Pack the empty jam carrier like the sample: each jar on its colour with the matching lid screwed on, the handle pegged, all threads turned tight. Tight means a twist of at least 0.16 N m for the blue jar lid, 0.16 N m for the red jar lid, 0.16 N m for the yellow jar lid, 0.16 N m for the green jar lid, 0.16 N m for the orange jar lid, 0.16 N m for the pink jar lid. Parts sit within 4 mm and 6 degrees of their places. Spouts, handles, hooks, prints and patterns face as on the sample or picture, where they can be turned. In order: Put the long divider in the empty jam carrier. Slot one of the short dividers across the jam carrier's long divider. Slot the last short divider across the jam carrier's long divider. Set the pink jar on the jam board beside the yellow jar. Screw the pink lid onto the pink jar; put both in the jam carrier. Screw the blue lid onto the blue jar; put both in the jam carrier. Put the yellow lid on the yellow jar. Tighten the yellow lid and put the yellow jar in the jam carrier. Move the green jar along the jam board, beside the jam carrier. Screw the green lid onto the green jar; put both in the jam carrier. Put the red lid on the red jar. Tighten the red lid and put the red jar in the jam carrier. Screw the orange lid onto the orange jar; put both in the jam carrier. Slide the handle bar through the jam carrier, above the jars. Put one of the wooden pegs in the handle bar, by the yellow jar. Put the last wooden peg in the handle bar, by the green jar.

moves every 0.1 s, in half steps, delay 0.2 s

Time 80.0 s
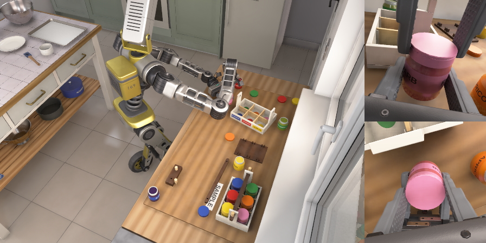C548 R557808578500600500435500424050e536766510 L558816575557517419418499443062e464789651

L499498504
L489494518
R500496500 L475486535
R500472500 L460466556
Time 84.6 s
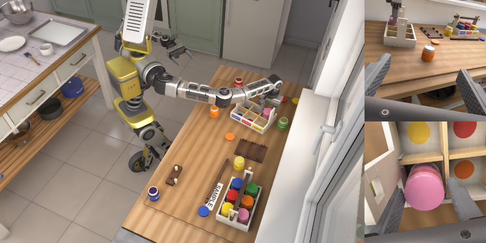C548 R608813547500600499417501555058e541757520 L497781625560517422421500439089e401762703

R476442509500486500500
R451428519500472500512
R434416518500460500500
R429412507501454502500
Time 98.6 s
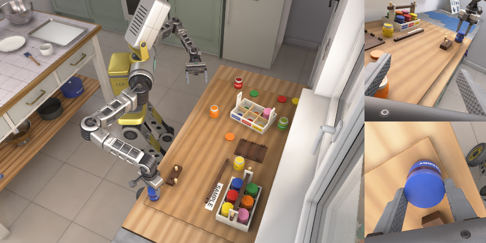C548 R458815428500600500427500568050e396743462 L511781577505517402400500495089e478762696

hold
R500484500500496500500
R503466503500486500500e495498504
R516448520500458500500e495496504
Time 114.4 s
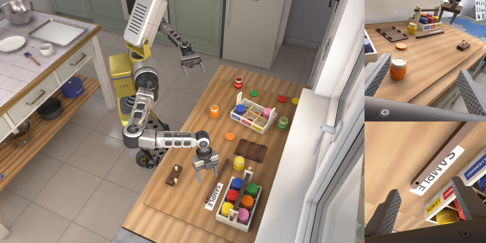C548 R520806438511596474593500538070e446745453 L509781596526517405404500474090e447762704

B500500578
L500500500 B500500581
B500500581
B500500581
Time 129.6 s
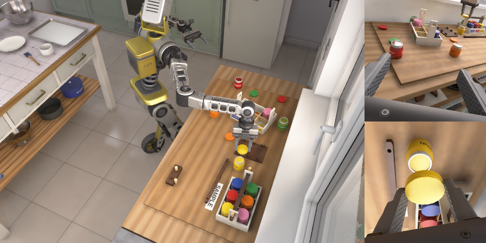C548 R562796469495596471599501486050e496743508 L519781665554517418416500445090e429762750

hold
R496514495500518500500e506512500
R493530492500534500500
R493544492500536500500
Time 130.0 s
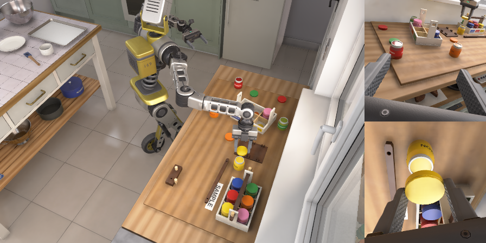C548 R562798470496596471599500486050e496743508 L519781665554517418416500445090e429762750

R494552495500532500500
R495546497500520500500
R498536499
R500524500
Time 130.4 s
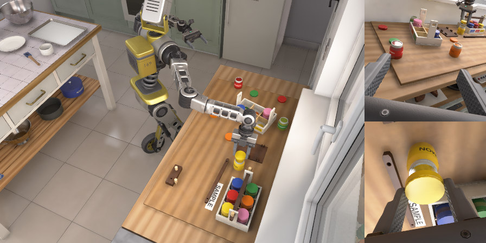C548 R561807468488596473592500461050e500745508 L519781665554517418416500445090e429762750

R501516502
R500510500
hold
hold
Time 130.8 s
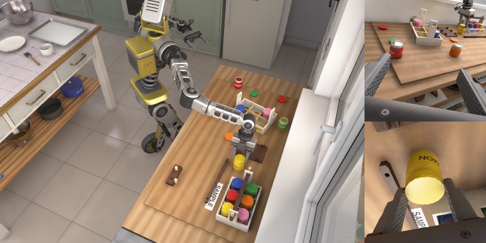C548 R560813468488596474591500459050e502746509 L519781665554517418416500445090e429762750

R500500500500500500510
R500500500500500500508
R500500500502500499500
R500500500507500496500
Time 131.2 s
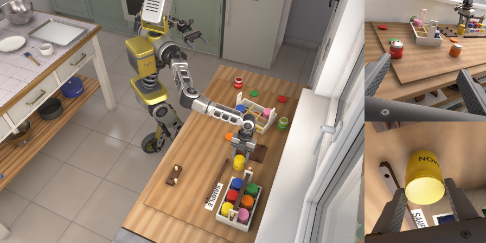C548 R560814468488596474591500459060e502746509 L519781665554517418416500445090e429762750

R502502501517500493500
R502502501526500488500
R501502504531500486500e498520499
R499500502528500488500
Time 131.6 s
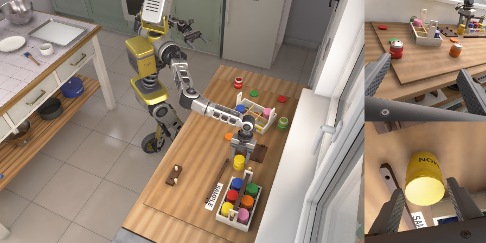C548 R561814468491597480591500459058e501747509 L519781665554517418416500445090e429762750

R501500502518500490460
R502500501509500495460
R502500501504500499490
R502500501500500500490
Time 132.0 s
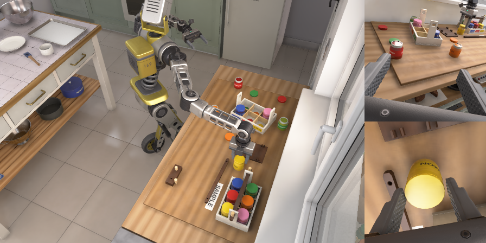C548 R561814468500600499591500459050e501750509 L519781665554517418416500445090e429762750

R500502500500500500490
hold
R500506500500506500500
R500506500500534500500
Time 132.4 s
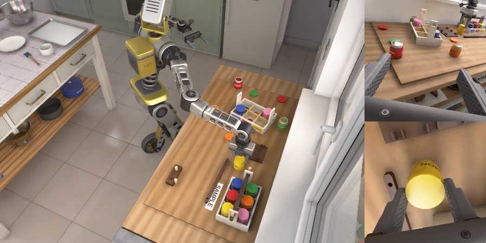C548 R561814469500600500591500459050e502750509 L519781665554517418416500445090e429762750

R500506500501568502500
R500506500501590502500e502502501
R500506500500600500500
R499506498500604500500
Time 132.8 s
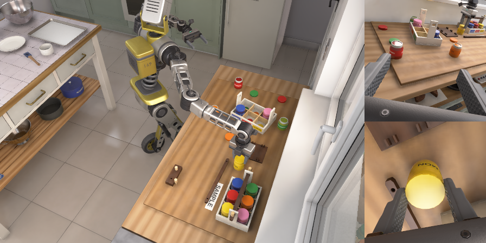C548 R561814469500600500578500437050e502750509 L519781665554517418416500445090e429762750

R499506498501606502500e501498502
R500506500501606502500
R500506500501606502500
R500506500500606500500e498502499
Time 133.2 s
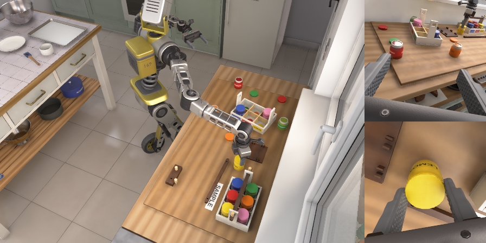C548 R561814469500600500512500401050e502750509 L519781666554517418416500445090e429762750

R499506498500606500500
R499506498500606500500
R499506498501606502500e502500499
R499506498501606502500
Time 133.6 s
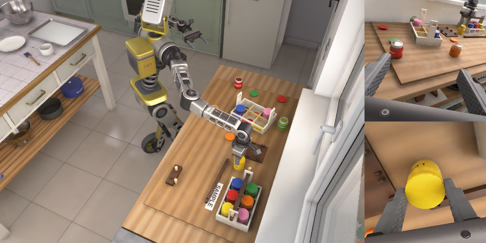C548 R561814469500600500438500421050e502749509 L519781665554517418416500445090e429762750

R499506498500606500500
R499506498500606500500
R499506498501606502500e500504500
R499506498501606502500
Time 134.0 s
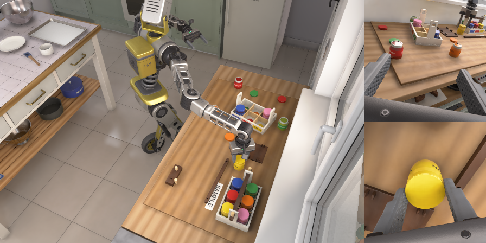C548 R561814469500600500401500489050e502748509 L519781665554517418416500445090e429762750

R499506498500606500500
R498506499498606501500
R498506499501606502500e500500500
R499506498501598502500
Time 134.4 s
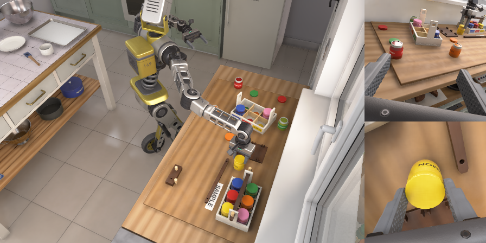C548 R561814469500600501416500555050e502748509 L519781665554517418416500445090e429762750

R500506500501584502500
R500506500500550500500
R500506500500518500500
hold
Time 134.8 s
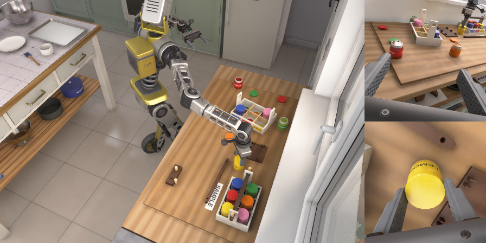C548 R561814469500600500475500597050e502747509 L519781665554517418416500445090e429762750

hold
R500484500501494502500
R500460500501484502500
R499430504500458500500
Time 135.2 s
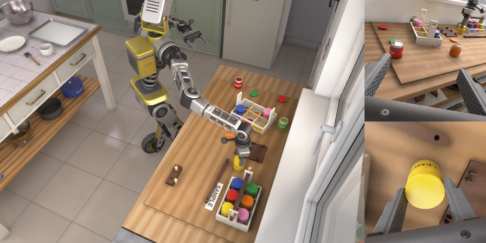C548 R561814469500600500490500599050e502747509 L519781665554517418416500445090e429762750

R498406513499432498500e479478498
R498400528499420498500e474478497
R498406542500418500500e476480497
R499418559500418500500
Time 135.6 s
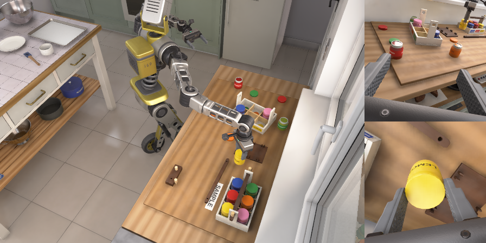C548 R561800470500600500460500592050e500743509 L519781665554517418416500445090e429762750

R498432576502416499500
R497450588500416500500
R497462595500418500500e473480502
R496476599502418501500e476482503
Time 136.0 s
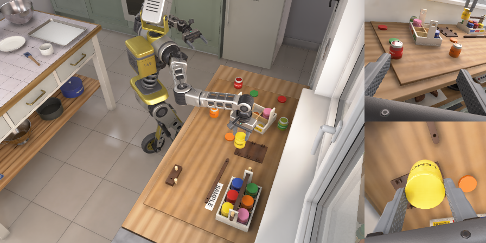C548 R561784480500600500418500557050e494738508 L519781665554517418416500445090e429762750

R495488604502418501500e482482503
R496496606502416499500e489482503
R498498605502416499500
R498500605502418499500
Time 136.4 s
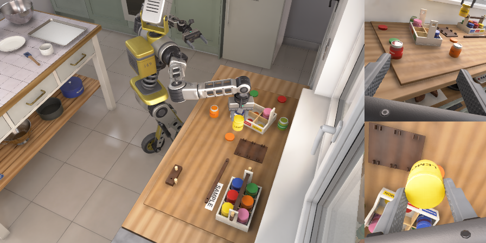C548 R559776504500600500401500489050e489734509 L519781665554517418416500445090e429762750

R498500605502418499500
R496500606501418502500e529516498
R496500606501418502500e544522499
R498500605502418499500
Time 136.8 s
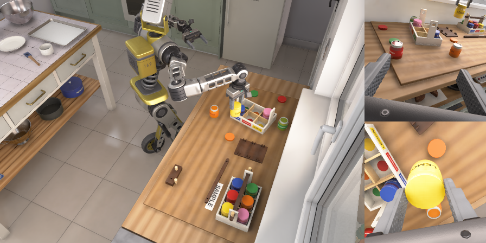C548 R559776527500600500427500432050e490734509 L519781665554517418416500445090e429762750

R498500605502418499500 L503500497
R495498604500418500500 L515502481
R495500604500418500500 L534504459
R497504603502418501500 L555508431500504500500
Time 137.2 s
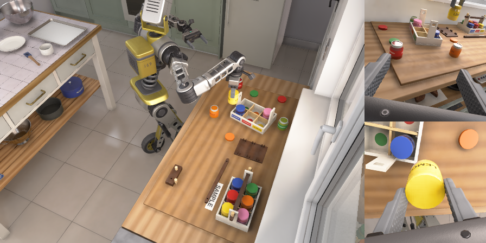C548 R558776550500600500481500402050e501738509 L519781665554517418416500445090e430762750

R497506603502418501500 L571514408500508500500
R497514601502418499500 L574526399500510500500
R496526599500418500500 L572538399500514500500
R496540593500418500500 L564552401500518500500
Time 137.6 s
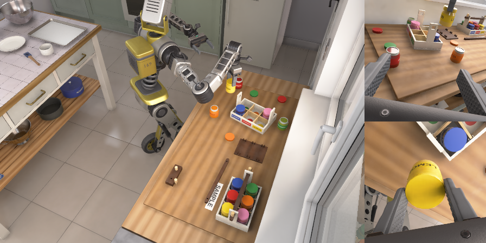C548 R557777573500600500543500410050e520743515 L530783651551517416415500448090e450764746

R498554584500418500500e564532552 L559562405500520500500
R497570568502418499500e541524540 L552572407500522500500
R496580551502420499500 L543580408502522499500e563562398
R499578532500430500500 L538580411502516499500e551554397
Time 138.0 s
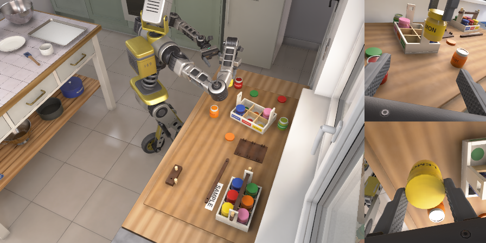C548 R557786593500600499588500453050e537752527 L545793629540517410408500460090e473774730

R498568515500444500500 L533572415500510500500e537546399
R500548506502462499500 L524556426
R500528500502476499500 L519536438
R500512500500488500500 L514520456
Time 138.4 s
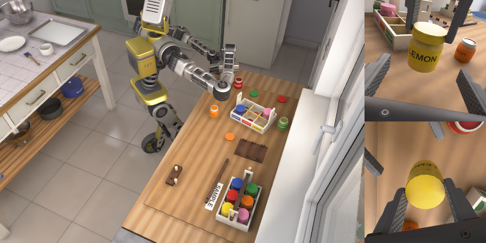C548 R556801601500600500600500500050e541756532 L553808612528517406404500472090e485787708

L508508472500498500460
L503504489500500500460
L501502498500500500460
L498500501500500500460
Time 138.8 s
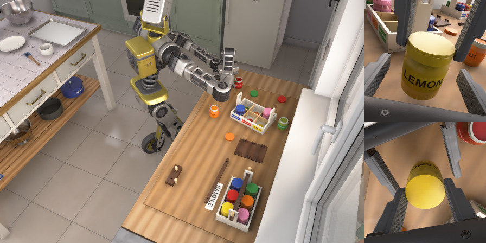C548 R556807602500600500599500516050e541757531 L556815599527517405404500472082e487790696

R502498499 L498500501500500500490
L498500501502500499490
L498500501502500499490
hold
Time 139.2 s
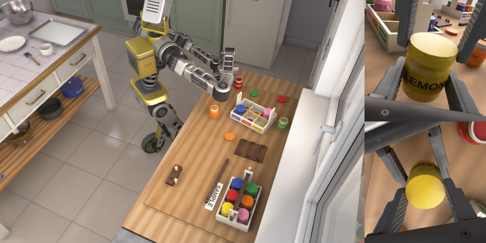C548 R556807602500600500599500516050e541757531 L557815599528517405404500472051e488790696

hold
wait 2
R502498499500534500500
R502498499500568500500
R502498499500586500500
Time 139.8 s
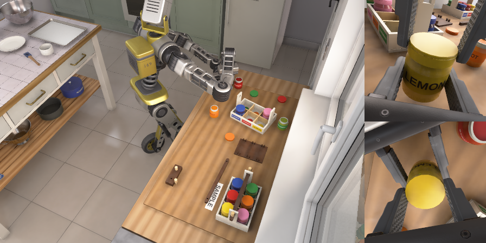C548 R556807602500600500599500516050e541757531 L557815599528517406404500472051e488790696

R502498499499592498500
R500500500499596498500
R500500500500598500500
R502498499500598500500
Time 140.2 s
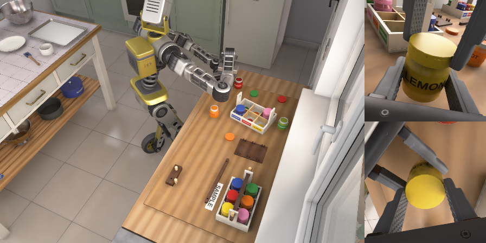C548 R556807602500600501591501459050e541757531 L557815599528518406404500472051e488790696

R502498499499598498500
R500500500498598499500
R500500500498596501500
R502500499500596500500
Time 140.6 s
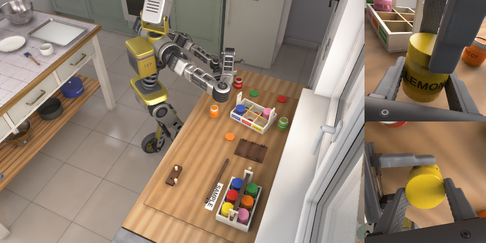C548 R556807602500600501540501408050e540758531 L557815599528517405404501472051e488790696

R502498499499596498500
R500498500498590499500
R500500500498578501500
R500500500500548500500 L500500500500498500500
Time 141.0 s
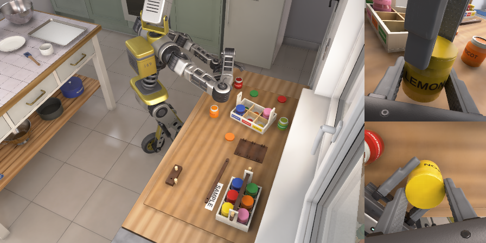C548 R556807602500600501470501405050e540758531 L557815599527517405404500473051e488790696

Re499494496
hold
hold
L502500499500498500539
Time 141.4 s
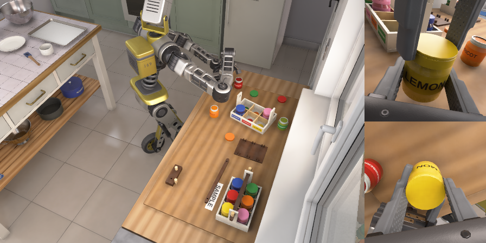C548 R556807602500600500438500422050e541758531 L556816599527517405404500473051e488790696

hold
hold
hold
L499500504
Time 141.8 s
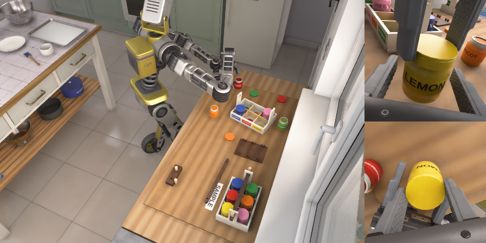C548 R556807602500600500437500422050e541758531 L557815599527517405404500472087e488790696

L492492523
R500494500 L485482548
R500476500500496500500 L477458576500498500500
R503452495500490500500 L469434593500496500500
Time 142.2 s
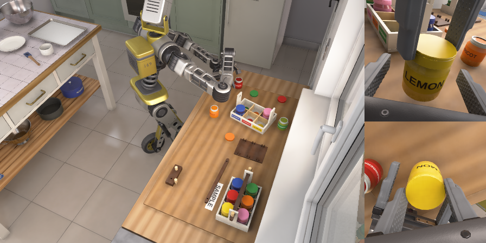C548 R556807602500600500437500422050e541758531 L556815599528517405404500472090e487790698

R510422484500484500500 L464422596500488500500
R520400469500478500500 L459418592498482501500
R534402446500476500500 L452422590498480499500
R545418426500476500500 L446430591499478498500
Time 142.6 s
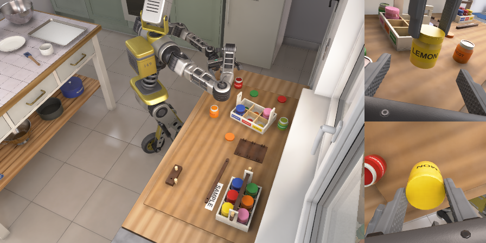C548 R557797600500600500443500418050e541756531 L550802619533518407406500467090e480781719

R553442413500474500500 L439440596500480500500
R559462405500474500500 L431452598500484500500
R564480400498476501500 L430468594498488501500
R565492397498476501500 L432480587498492501500e382482539
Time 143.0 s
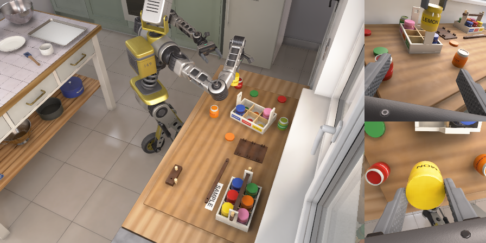C548 R566779585500600501459501409050e535750525 L538787640548517414412501452090e463767740

R565498395499474498500 L442490572500496500500e399488524
R565500395499474498500 L454494555
R565502395498476499500 L468500539
R564506400498476499500 L482502524
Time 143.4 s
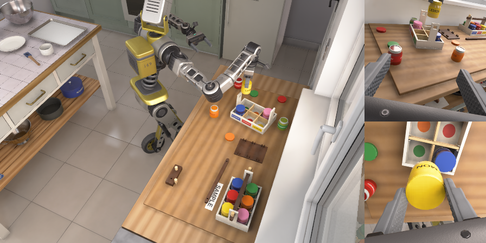C548 R578776566499600501475501403050e528747520 L525781658554517418416500445090e438762749

R555506413498478501500 L493500511
R546506430498482501500 L497500503
R532506453498488499500
R519508473498492499500
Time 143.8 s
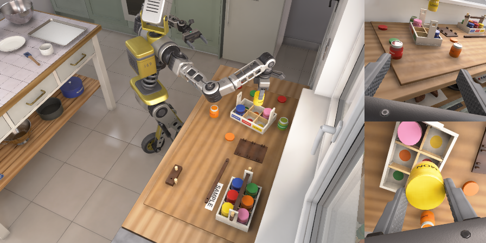C548 R593777541499600501495501400050e529748521 L519781665554517418416501445090e429762750

R509504489
R503502497
hold
hold
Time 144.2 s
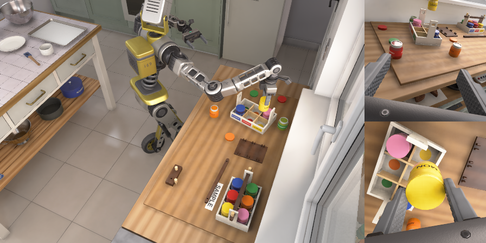C548 R597778534499600500502500400050e532749522 L519781665554517417416501446090e429762750

R502526499500502500500
R506554498499502498500
R504580499
R501596502
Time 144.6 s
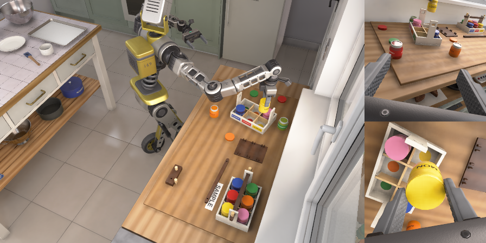C548 R598782534499600500501500400050e531749522 L519781665554517417416501446090e429762750

R501594502
R500582500
R500564500
R500548500
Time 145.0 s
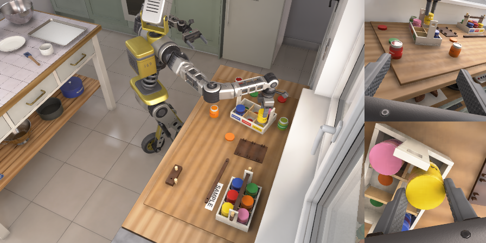C548 R598800534500600500501500400050e528748520 L519781665554517417416501446090e429762750

R500532500
R498520501
hold
R500500500
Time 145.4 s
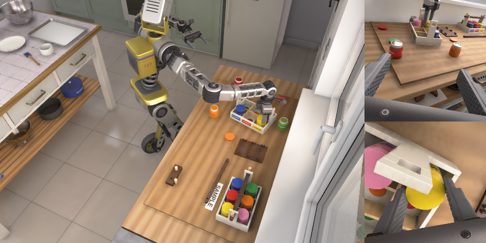C548 R598812534500600500501500400050e528749520 L519781665554517417416501446090e429762750

hold
hold
R500502500500502500510
R500502500500502500508
R500500500
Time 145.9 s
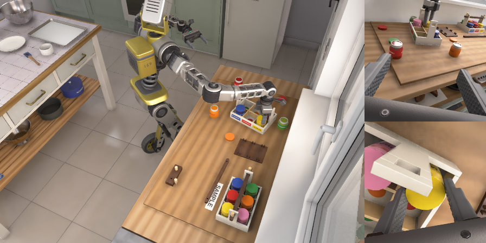C548 R598813534500600500500500400050e528749520 L519781665554517417416501446090e429762750

hold
hold
hold
R500484500
R500462500
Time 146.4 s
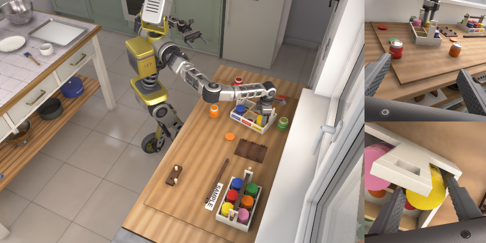C548 R598813534500600500500500400058e528749520 L519781665554517417416501446090e429762750

R502436499500498500500
R504422501500490500514
R506430500499458502500
R511446501500426506500
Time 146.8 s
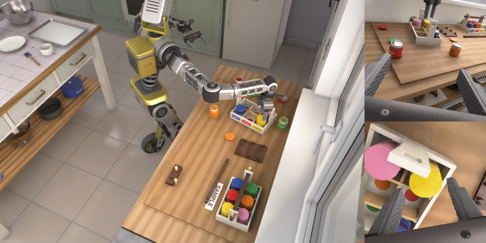C548 R599802534500600500501500400058e528748520 L519781665554517417416501446090e429762750

R519458501498410507500
R525468501497406505500e538510530 Le500502500
R536480502495406506500
R545492503495406504500
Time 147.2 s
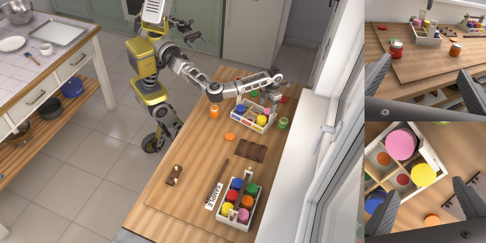C548 R602791534497600498554500416072e533751523 L519781665554517417416501446090e429762750

R547502503494404502500
R548500500494404502500
R549500502494406502500
R549504504494406500500
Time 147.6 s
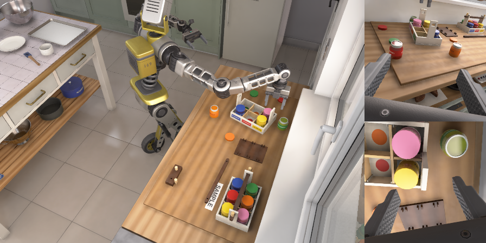C548 R611789534498600492596500472072e542752532 L519781665554517417416501446090e429762750

R547512503493406498500
R542520502494410495500
R532524501495422497500
R520526503497436497500
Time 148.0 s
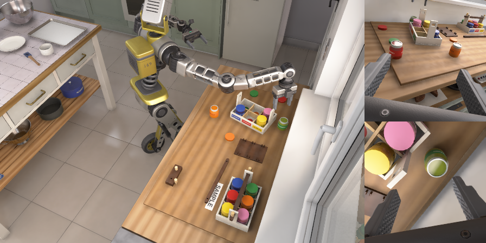C548 R622791535505599489591500541072e548752540 L519781665554517417416501446090e429762750

R509520502497454497500
R502512499498472499500
R500506500500488500500
hold
